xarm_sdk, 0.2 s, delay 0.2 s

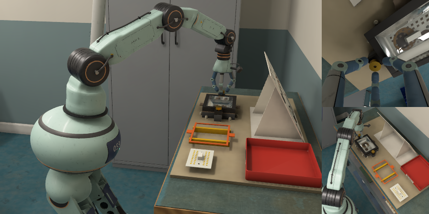R 437 494 81, 0 1 -100, -89 -46 -1, 37, tips 0 -27 146, 23 13 146, -23 13 146. Base. Camera 509 -1284 617, -19 92 -33, 98 20 1
arm.set_servo_cartesian([437.4, 493.7, 80.6, -179.6, 0.3, -62.9])
arm.set_gripper_position(219)
arm.move_thumb(0.0, -26.8, 146.5)
arm.move_index(22.5, 13.5, 146.1)
arm.move_middle(-22.6, 12.9, 146.0)
base.move(0.0, 0.0, 0.0)

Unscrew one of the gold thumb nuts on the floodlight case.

arm.set_servo_cartesian([437.4, 493.7, 80.6, -180.0, 0.5, -113.0])
arm.set_gripper_position(222)
arm.move_thumb(0.0, -26.6, 146.5)
arm.move_index(22.1, 13.4, 146.1)
arm.move_middle(-23.1, 12.9, 146.1)
